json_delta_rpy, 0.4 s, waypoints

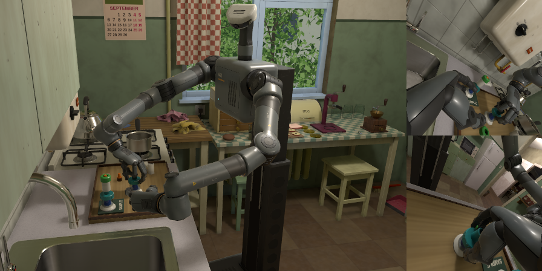R 568 59 78, -3 3 -100, -71 70 4, 50, tips 17 13 123, 27 80 125, 6 80 125, -13 40 67. L 596 281 138, -24 -95 -20, -96 22 15, 35, tips 17 -11 124, 27 -81 125, 6 -44 75, -13 -40 67. Camera 864 1374 726, -39 -86 -33, -91 41 2

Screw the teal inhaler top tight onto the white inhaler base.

{"right": {"position": {"x": 0.0, "y": 0.6, "z": -0.4}, "grip": 0.31, "thumb": {"thumb_x": 0.0, "thumb_y": 1.6, "thumb_z": 0.0}, "index": {"index_x": -0.3, "index_y": -3.9, "index_z": 0.0}, "middle": {"middle_x": 0.0, "middle_y": -2.6, "middle_z": 0.0}, "ring": {"ring_x": -0.1, "ring_y": 0.1, "ring_z": -0.4}}, "left": {"position": {"x": -0.3, "y": 0.3, "z": -0.8}, "rotation": {"roll": 0.5, "pitch": 0.1, "yaw": 0.6}, "thumb": {"thumb_x": 0.1, "thumb_y": 0.2, "thumb_z": 0.0}, "index": {"index_x": 0.5, "index_y": -0.1, "index_z": 0.0}, "middle": {"middle_x": 0.0, "middle_y": 0.0, "middle_z": -0.6}, "ring": {"ring_x": -0.1, "ring_y": 0.0, "ring_z": -0.5}}}
